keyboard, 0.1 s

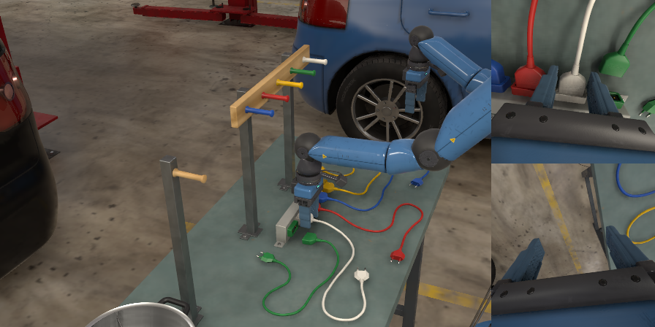R 514 822 1787, 0 100 0, -55 0 -83, 94. L 120 946 1338, 0 100 0, -45 0 -89, 45. Base. Camera 980, -3 49 87, 100 6 0

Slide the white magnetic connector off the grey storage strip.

L> x36
